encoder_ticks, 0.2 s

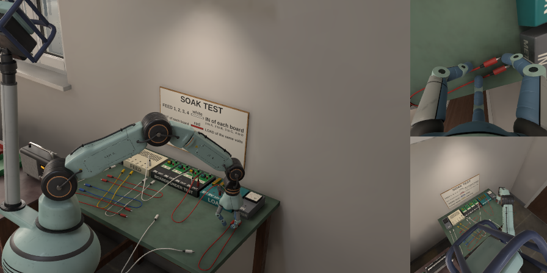R joints 41 53 70 6 51 8, 444 -419 24, -1 -1 -100, 60 -80 0, 47, tips 0 -21 146, 47 27 147, -16 10 146. Torso joints 262. Base. Camera -796 -1133 1131, 74 51 -45, 58 -81 3
2518,2647,2847,2121,2629,2141,47,0,-21,146,47,27,147,-16,10,146,262,0,0,2048

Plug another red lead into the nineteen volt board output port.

2524,2620,2858,2126,2643,2133,46,0,-20,146,48,28,146,-16,10,146,262,0,0,2048
